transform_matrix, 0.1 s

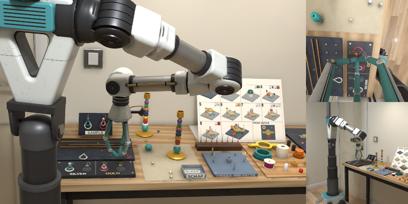R 322 -172 62, 0 0 -100, -98 20 0, 0, tips 0 -6 199, 5 4 199, -4 3 199. Base. Camera -911 -409 720, 94 9 -33, 12 -99 7
matrix: -0.203 -0.979 -0.001 0.322 -0.979 0.203 -0.002 -0.172 0.002 0.001 -1.000 0.062; gripper: 0.000; thumb: 0.000 -0.006 0.199; index: 0.005 0.004 0.199; middle: -0.004 0.003 0.199
base: 0.000 0.000 0.000

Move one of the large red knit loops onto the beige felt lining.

matrix: -0.632 -0.775 -0.003 0.330 -0.775 0.632 0.001 -0.205 0.001 0.003 -1.000 0.062; thumb: 0.000 -0.001 0.198; index: 0.000 0.000 0.197; middle: 0.001 -0.001 0.197
